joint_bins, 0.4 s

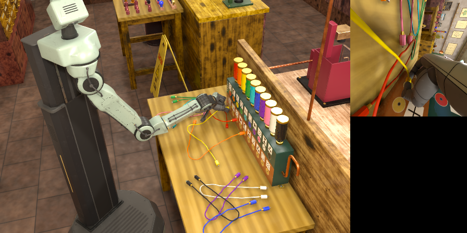R joints -62 24 81 34 -56 -113, 355 680 43, 53 64 -55, -81 57 -12, 3, tips 24 40 128, 25 70 130, 8 54 75, -14 52 67. Torso joints 573. Base. Camera 1251 -811 1331, -52 60 -61, 78 62 -6

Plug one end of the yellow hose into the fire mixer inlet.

130 132 121 134 127 121 0 129 133 125 129 123 124 128 128 128 128 128 128 128 128 128 128
